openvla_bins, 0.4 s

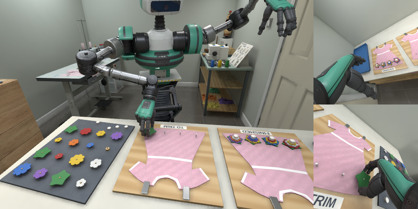R -34 116 720, 3 90 43, -33 42 -84, 52, tips 15 13 124, 24 79 126, 6 80 126, -10 43 56, -22 41 51. L 463 -293 639, 3 89 45, -13 -44 89, 96, tips 15 12 123, 21 -106 124, 4 -106 125, -13 -107 122, -28 -104 102. Base. Camera 1264, -3 -89 -45

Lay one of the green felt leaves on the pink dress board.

128 133 131 128 128 128 133 127 118 129 128 133 128 128 134 129 128 128 128 128 128 128 128 128 128 128 128 128 255 128 128 128 128 128 128 128 128 128 128 128 128 128 128 128 128 128 128
